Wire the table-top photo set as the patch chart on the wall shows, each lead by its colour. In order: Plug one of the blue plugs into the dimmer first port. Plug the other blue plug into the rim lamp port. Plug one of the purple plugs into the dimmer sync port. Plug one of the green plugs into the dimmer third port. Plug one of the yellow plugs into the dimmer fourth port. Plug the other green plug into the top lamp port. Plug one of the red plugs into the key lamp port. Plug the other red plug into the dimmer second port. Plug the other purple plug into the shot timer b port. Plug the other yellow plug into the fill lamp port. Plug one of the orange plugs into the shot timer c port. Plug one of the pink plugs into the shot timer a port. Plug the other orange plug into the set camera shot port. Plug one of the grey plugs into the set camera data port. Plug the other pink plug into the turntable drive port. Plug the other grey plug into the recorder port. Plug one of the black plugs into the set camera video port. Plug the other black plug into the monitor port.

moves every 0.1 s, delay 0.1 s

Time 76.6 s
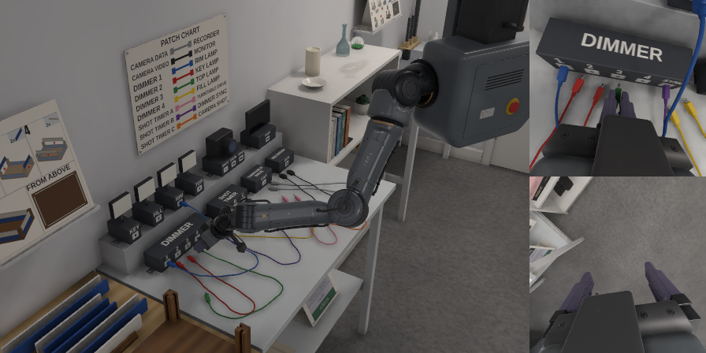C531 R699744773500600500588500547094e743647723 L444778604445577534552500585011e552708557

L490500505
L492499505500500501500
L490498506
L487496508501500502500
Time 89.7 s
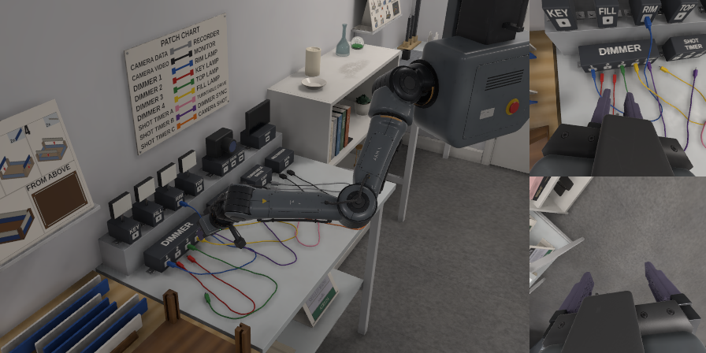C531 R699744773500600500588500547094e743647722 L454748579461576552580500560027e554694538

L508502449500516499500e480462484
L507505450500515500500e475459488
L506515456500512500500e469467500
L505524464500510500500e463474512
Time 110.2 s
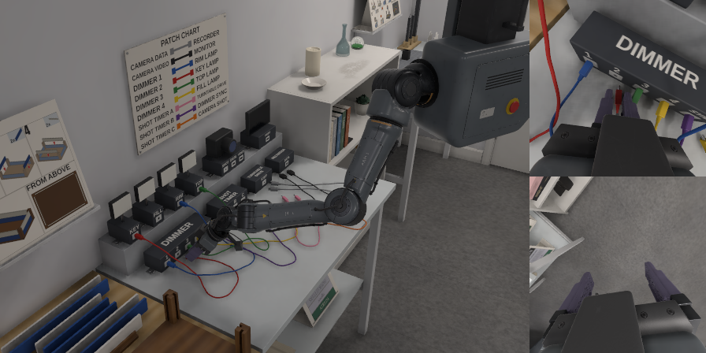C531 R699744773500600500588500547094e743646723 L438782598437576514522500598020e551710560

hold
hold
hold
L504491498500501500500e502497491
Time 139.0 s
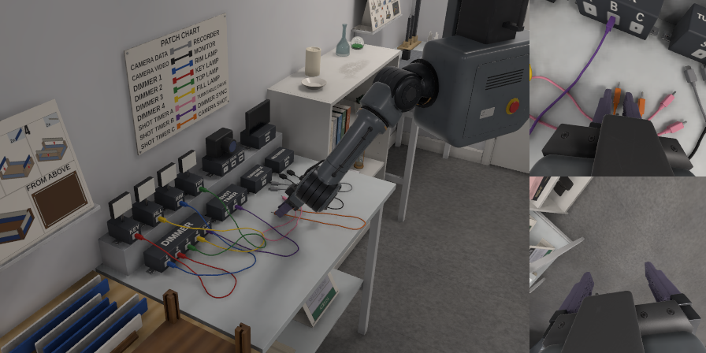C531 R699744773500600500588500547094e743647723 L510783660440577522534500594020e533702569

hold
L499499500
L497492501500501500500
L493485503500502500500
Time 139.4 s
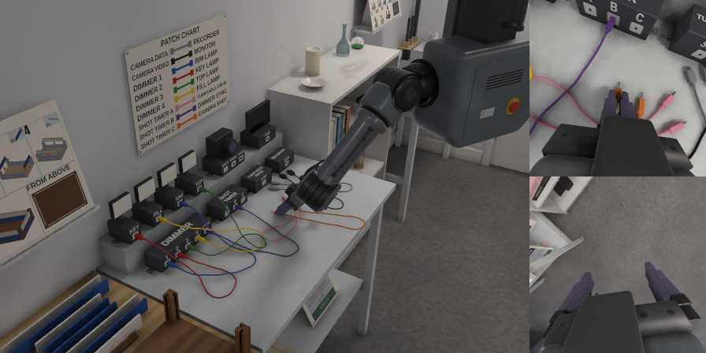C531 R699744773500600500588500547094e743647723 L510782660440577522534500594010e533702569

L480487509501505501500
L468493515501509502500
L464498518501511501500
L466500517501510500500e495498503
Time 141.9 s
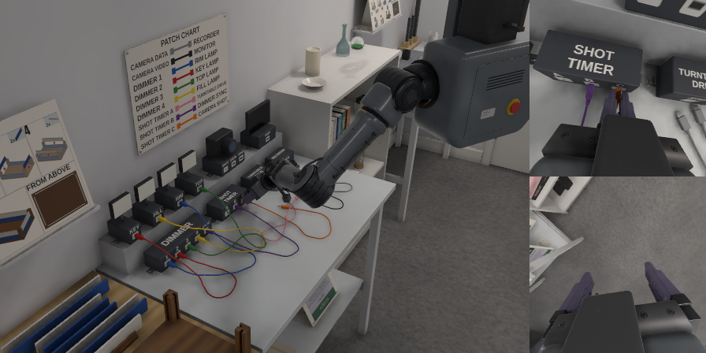C531 R699745772500600500588500547094e743647722 L481779674445576535553499585010e530702574

L498498500500500501500
hold
hold
hold
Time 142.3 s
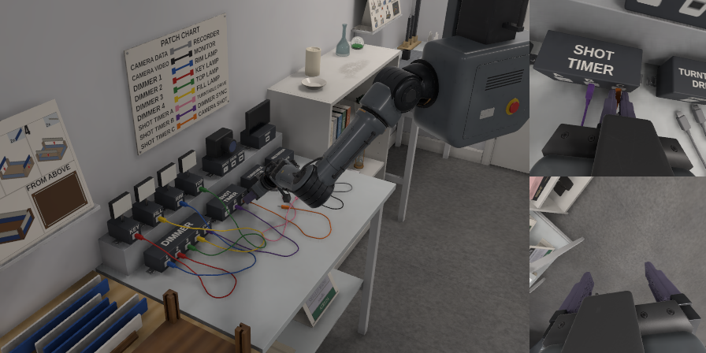C531 R699744773500600500588500547094e743647723 L481779674445576535553500585010e530702574

L499499500
L499499500500500501513
L500499500
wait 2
L501500499
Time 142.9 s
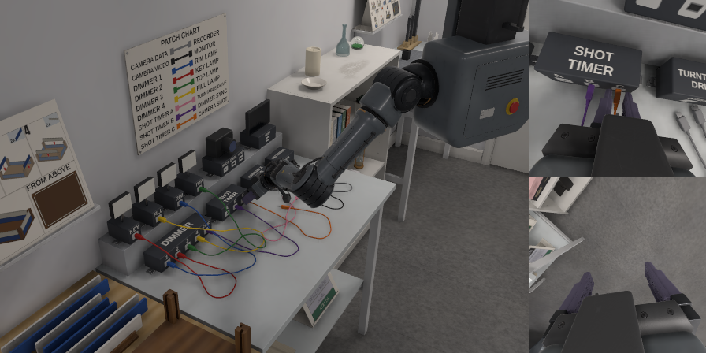C531 R699744773500600500588500547094e743647723 L480778674444575535553500585023e530702574

L505491497
L510483496500501500512
L518483497500507500500e494488485
L524486501500512500500e492485485
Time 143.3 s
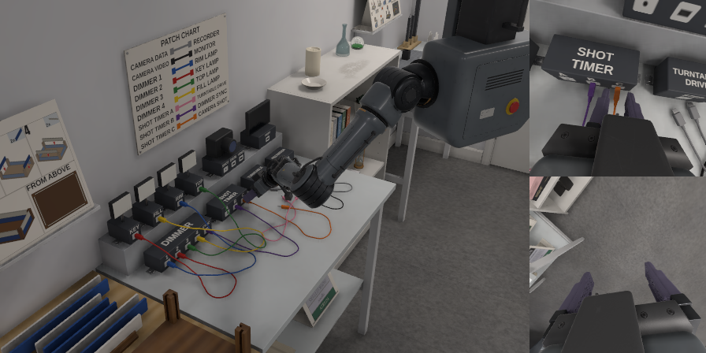C531 R699744773500600500588500547094e743647723 L483774673444575535553500585035e530700571

L527492504500516499500
L528498506500517499500
L527500507499518500500
L527501507499518500500
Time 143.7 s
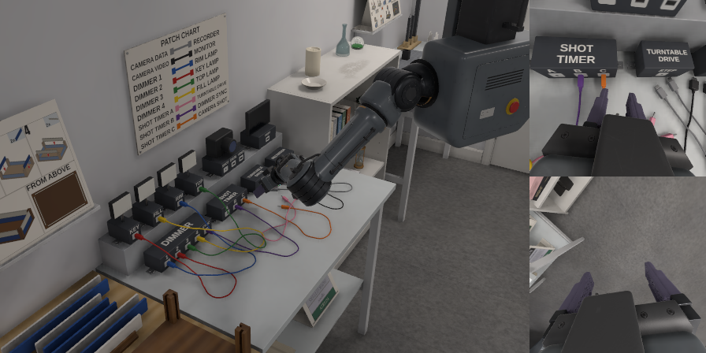C531 R699744773500600500588500547094e743647723 L494770674454575546571500571035e527695565

L527500507500518500500
L527500506500518499500
L527500506500518499500
L528500506500518500500
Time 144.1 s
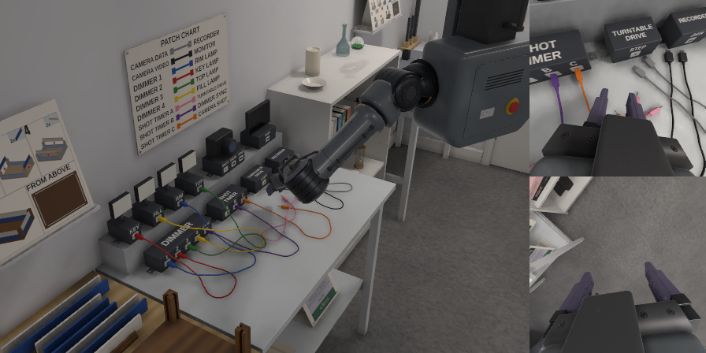C531 R699744773500600500588500547094e743647723 L506770677468576557587500549035e525691564

L528500506500518500500
L527500506500517499500
L526500505499517499500
L524501505499516500500
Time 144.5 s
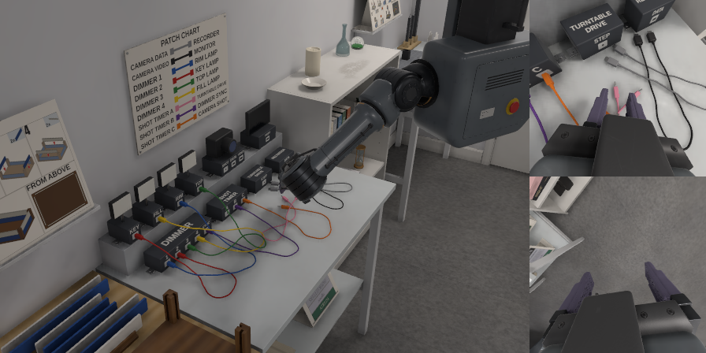C531 R699744773500600500588500547094e743647723 L519771680485576563597500523035e523690564

L518501506500512500500
L512502507500507499500
L506504508500504500500
L502504509
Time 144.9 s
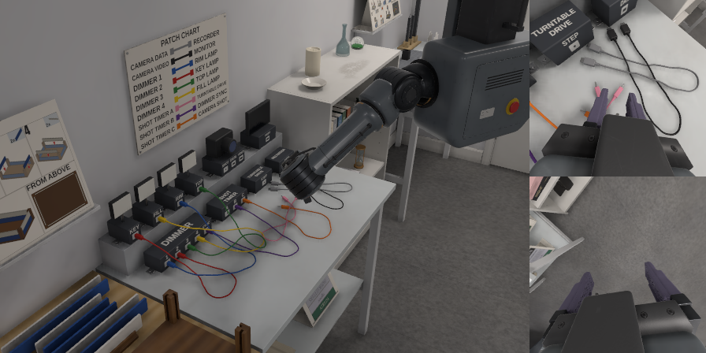C531 R699744773500600500588500547094e743647723 L527771683497577564600500505035e523691567

L501503505
hold
L499500500
hold
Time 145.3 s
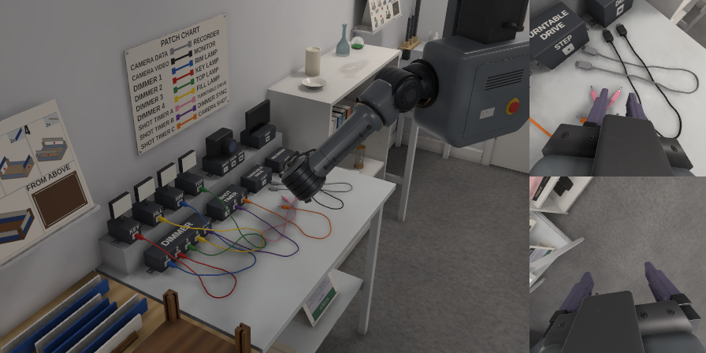C531 R699744773500600500588500547094e743647723 L528772685497577564600500504035e523693569

hold
hold
L499508502
L498516505
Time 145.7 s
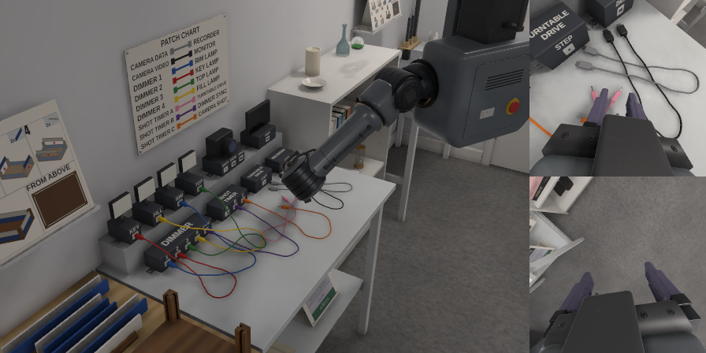C531 R699744773500600500588500547094e743647723 L527773685497576564600500504035e523693569

L499518505500499499500
L499516503
L499514501
L500511500
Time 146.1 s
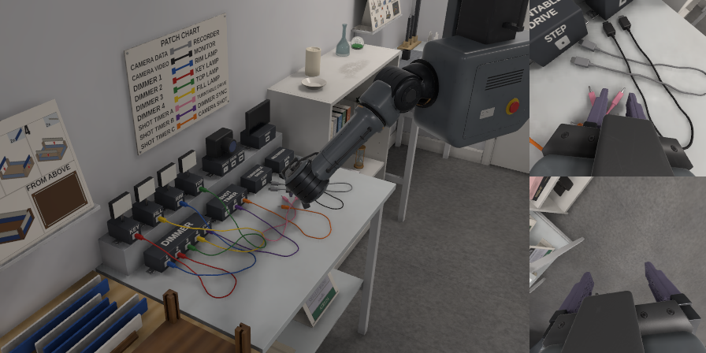C531 R699744773500600500588500547094e743647723 L527780687498577564600499504035e526697571

L500506500
L500502500
hold
L500500500500500500465
hold
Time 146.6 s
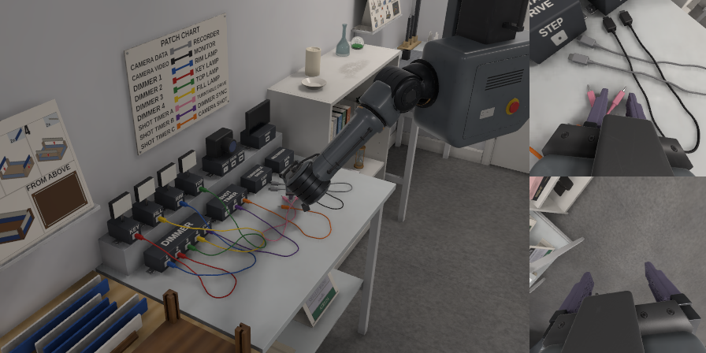C531 R699744773500600500588500547094e743647723 L527783687498577564600500504035e527698572

hold
hold
hold
hold
hold
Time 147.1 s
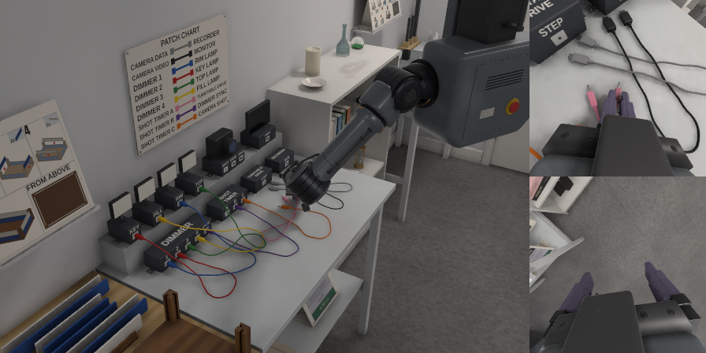C531 R699744773500600500588500547094e743647723 L527783687498576564600499504010e527698572

hold
L500489500e493493499
L500476500
L499464500
L498457499500499500500
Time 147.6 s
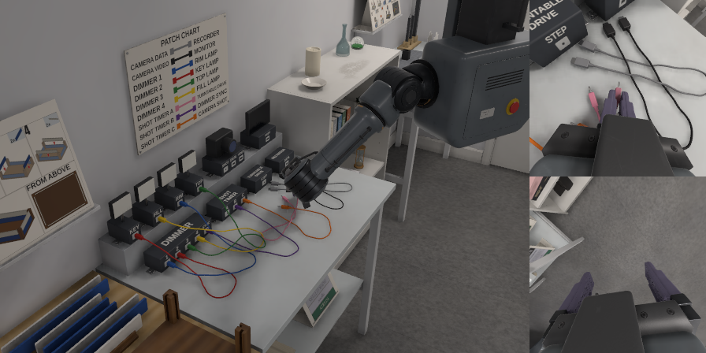C531 R699744773500600500588500547094e743647722 L527777687497576564600500505010e525696571

L490462492500494500500
L480472485500489500500
L473486480501485501500
L469496478501483501500
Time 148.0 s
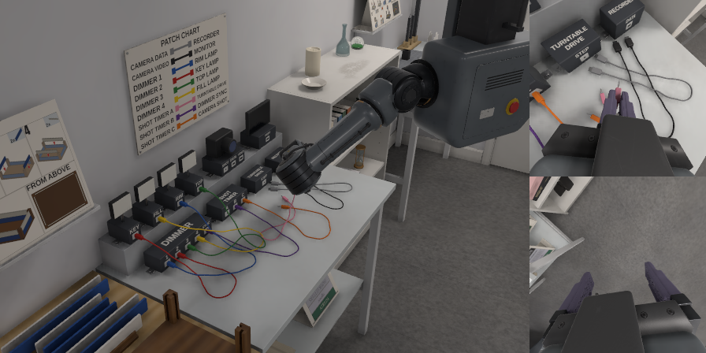C531 R699744773500600500588500547094e743647723 L522761683491577564599500514010e519686566

L468500476501482501500
L467500475501482501500
L467500475502482501500
L468500475501482501500
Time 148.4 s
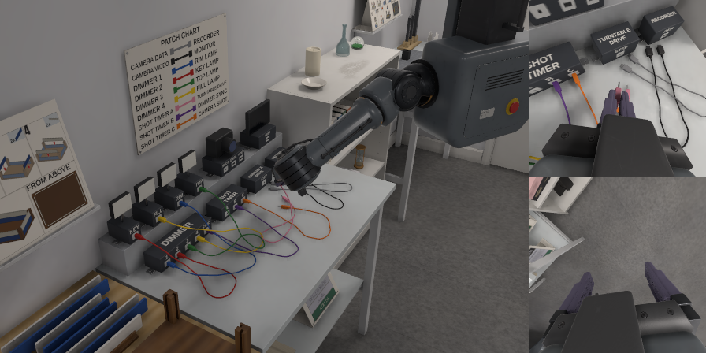C531 R699744773500600500588500547094e743647722 L508760673474575560592500539010e518679559

L469500475501482501500e497486493
L468500476501482501500
L468500475501482501500
L469500474501482501500
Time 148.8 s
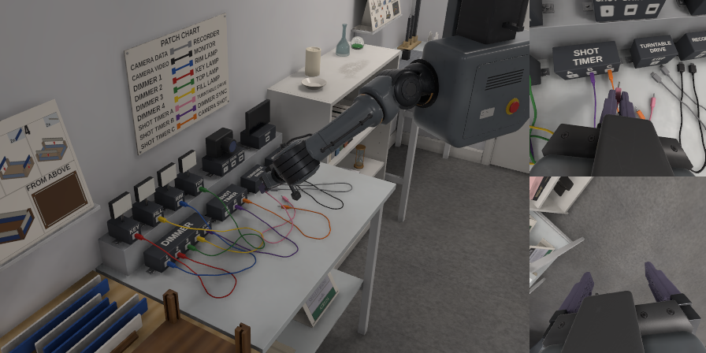C531 R699744773500600500588500547094e743647722 L494760662457574552578500563010e517673556

L469502474501482501500
L470507476501483501500
L478523484500488501500
L488539492500493500500
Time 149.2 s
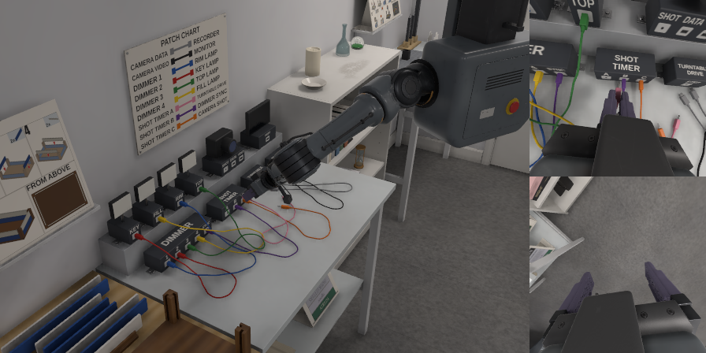C531 R699744773500600500588500547094e743647723 L480761651444572540558500581010e518672553

L496538499
L498529502e509522509
L495517503
L493507504500500500500
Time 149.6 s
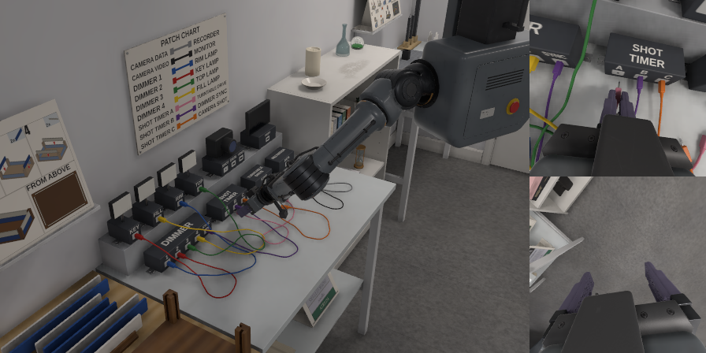C531 R699744773500600500588500547094e743647723 L476777649441572536553500585010e524685556

L495502503
hold
L500500500
L500500500
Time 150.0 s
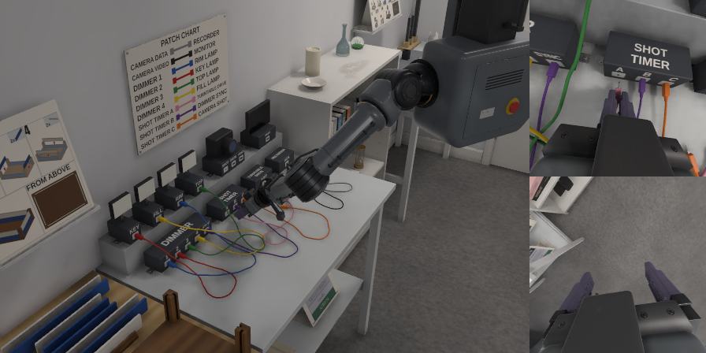C531 R699744773500600500588500547094e743647723 L474779650441572536553500585010e524687558

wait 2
L496500500
L493500500
L492500502
L492500504
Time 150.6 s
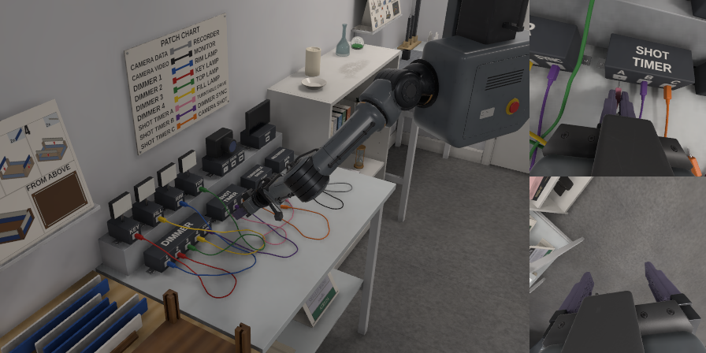C531 R699744773500600500588500547094e743647723 L472779650441572536553500585010e524687558

L493500504
L493500504
L492498505500500501500
L490497506501499501500
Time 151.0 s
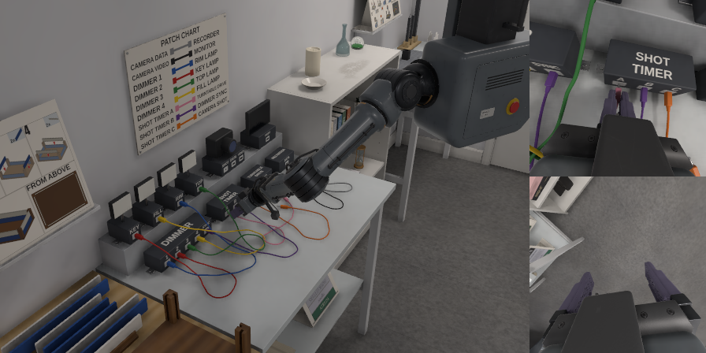C531 R699744773500600500588500547094e743647723 L470779652441572536553500585010e524688560

L488495507502499502500
L487494507
L487494507
L488494506
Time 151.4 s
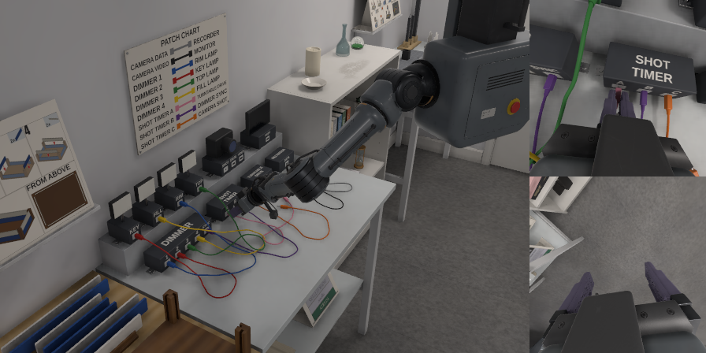C531 R699745772500600500588500547094e743647723 L468779653441573536552500585010e524689561

L495496502501500502500
L499498500500500501500
L500498500
hold
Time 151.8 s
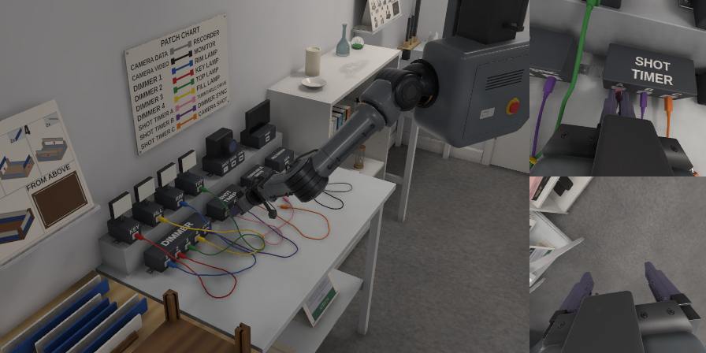C531 R699744773500600500588500547094e743647722 L468779653441573536553500585010e524689561

hold
L499499500
L499499500501500500513
hold
hold
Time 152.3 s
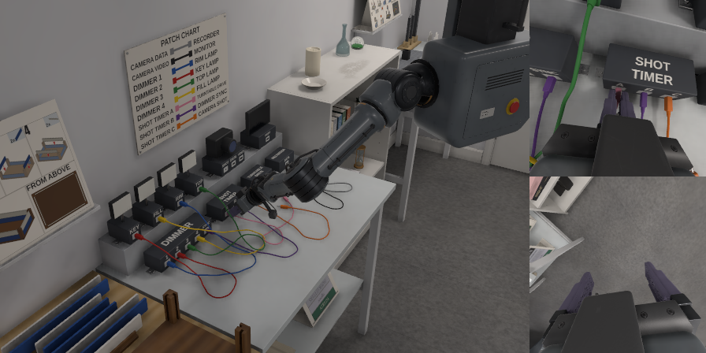C531 R699744773500600500588500547094e743647723 L468779653442573536553500585010e524689561

hold
hold
hold
L502500500
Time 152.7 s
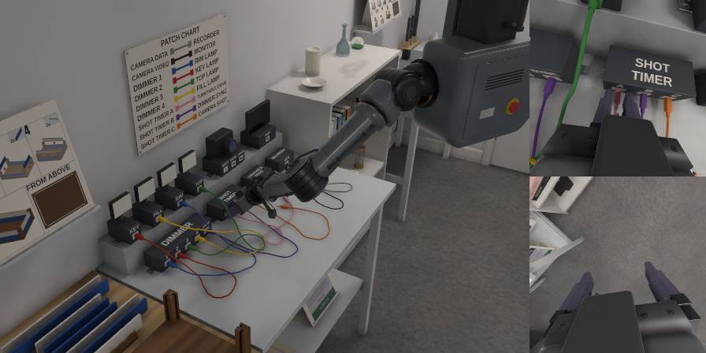C531 R699744773500600500588500547094e743647723 L467778653441572536552500585023e524689561

L502491500
L502479499
L503466497e487473489
L505457496e484463488
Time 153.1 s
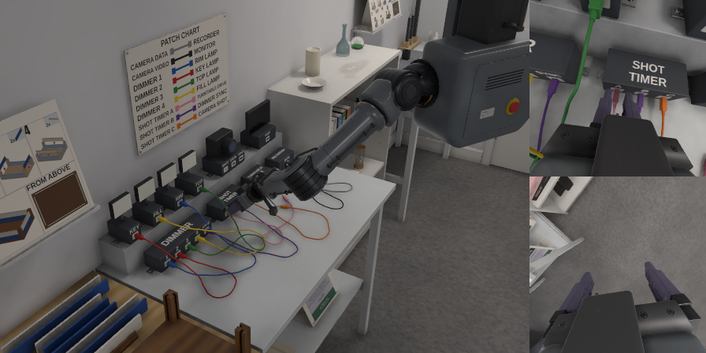C531 R699744773500600500588500547094e743647723 L468774653441572537552500585023e523686559

L507453497e484459489
L511455499499499500503e485461493
L525469506499495499500e495488499
L538485512500491499500e508520503
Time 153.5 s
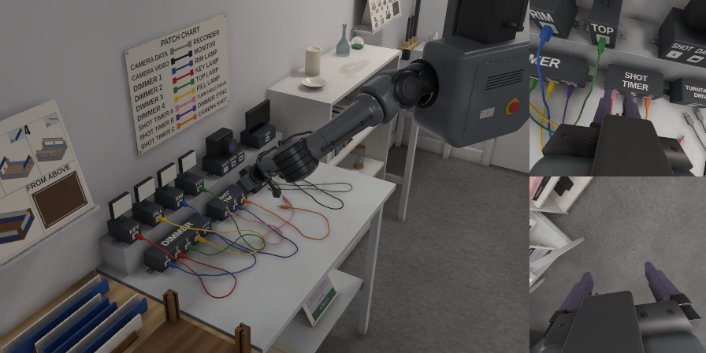C531 R699745773500600500588500547094e743647723 L472754651441572536552500585023e516669555

L546496516500490498500e516540507
L547500517499490498500e519546513
L545500518499489498500e519545519
L546500518499489498500e516539524
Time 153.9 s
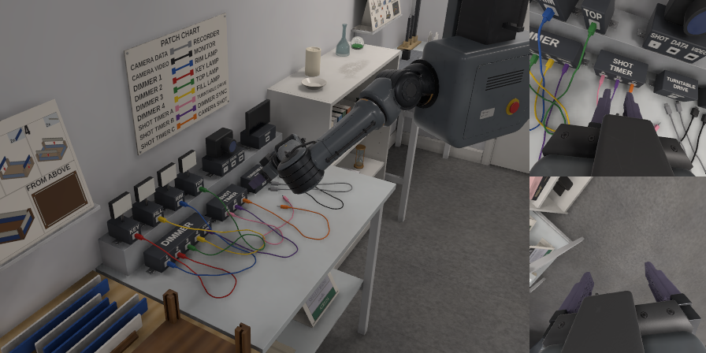C531 R699744773500600500588500547094e743647722 L490750658438574527539500592026e521682557

L547502517499489499500e511531528
L545506516499490499500e506525532
L540517515499491498500
L533527513500493499500
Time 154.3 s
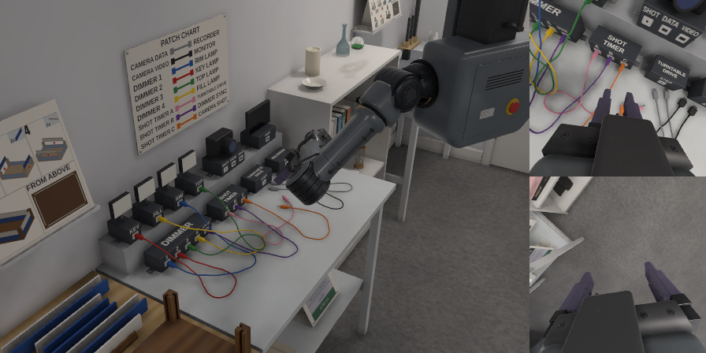C531 R699745773500600500588500547094e743647723 L511752665437576515524500597026e527697570

L523536508
L512538504
L503531502500500499500
L499521501
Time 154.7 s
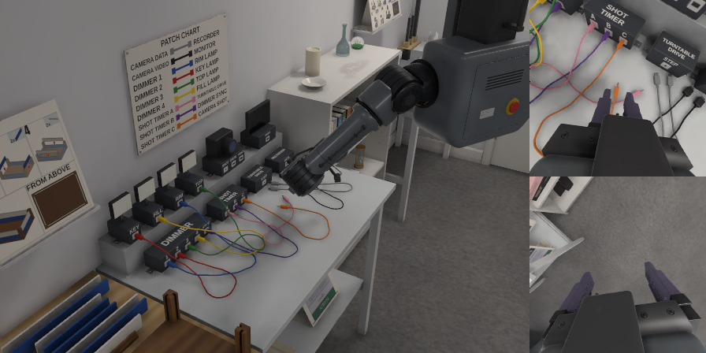C531 R699744773500600500588500547094e743647723 L521766669436576511517500598026e523698584

L495512501
L493506501
L495503501
hold
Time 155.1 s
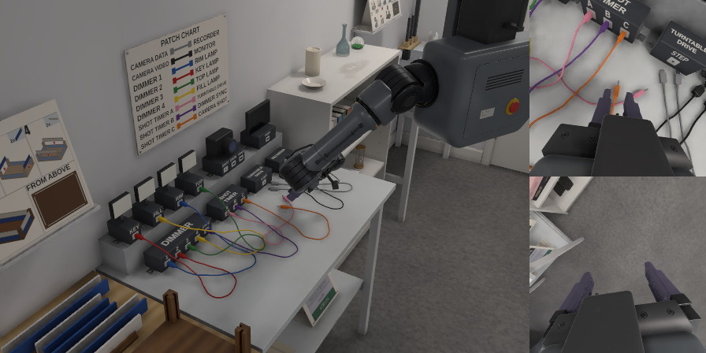C531 R699744773500600500588500547094e743647723 L519772670436576511517500599026e522697586

hold
L500500500
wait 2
L496508501500501500492
L492515501500503500500
